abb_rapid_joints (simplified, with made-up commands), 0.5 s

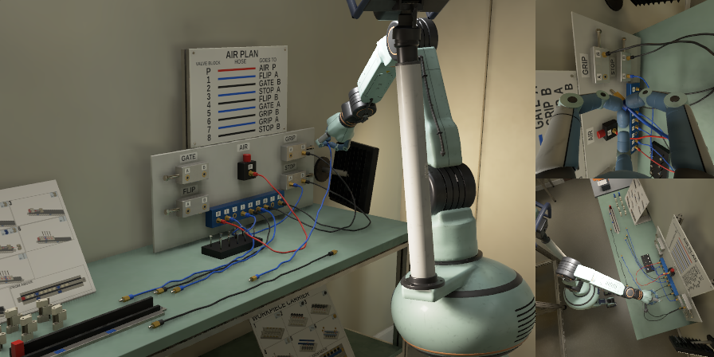R joints 32 9 113 97 9 97, 530 -294 278, 72 -32 -62, -44 48 -76, 8, tips 0 -12 130, 12 3 132, -12 5 132. Torso joints 275. Base. Camera -790 1548 659, 63 -74 -21, -76 -65 1
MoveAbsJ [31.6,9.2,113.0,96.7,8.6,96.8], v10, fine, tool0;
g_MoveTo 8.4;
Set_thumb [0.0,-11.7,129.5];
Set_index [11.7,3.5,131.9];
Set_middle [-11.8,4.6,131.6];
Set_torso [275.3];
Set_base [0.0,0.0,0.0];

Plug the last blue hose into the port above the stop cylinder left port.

MoveAbsJ [35.2,27.8,92.5,91.1,26.2,79.0], v300, fine, tool0;
g_MoveTo 0.0;
Set_thumb [0.0,-7.8,126.6];
Set_index [-1.3,0.4,122.9];
Set_middle [-0.1,-0.2,122.8];
